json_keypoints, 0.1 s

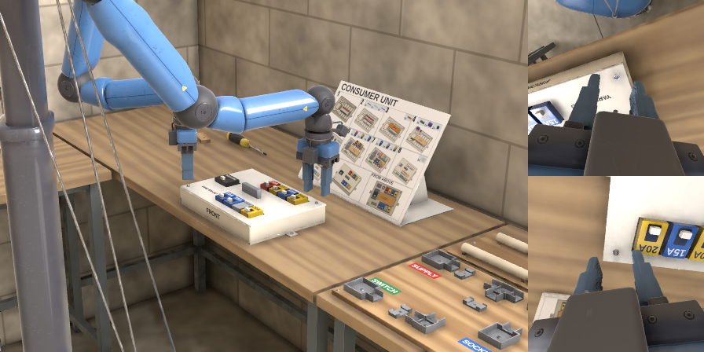R 571 -24 92, 0 0 -100, -75 66 0, 40. L 256 126 91, 0 0 -100, 0 100 0, 40. Base. Camera 232 -1941 850, 10 93 -35, 99 -11 0
{"right": {"points": [571.5, -24.0, 211.9, 593.6, -43.8, 91.9, 549.1, -4.2, 92.0]}, "left": {"points": [256.0, 126.2, 211.3, 256.1, 156.2, 91.3, 256.0, 96.5, 91.2]}, "base": [0.0, 0.0, 0.000]}

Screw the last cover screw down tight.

{"right": {"points": [572.6, -24.1, 224.6, 609.6, -57.2, 104.6, 535.2, 9.0, 104.7]}, "left": {"points": [257.2, 126.2, 225.0, 257.3, 176.1, 105.0, 257.1, 76.4, 105.0]}, "base": [-0.3, 0.0, 0.000]}
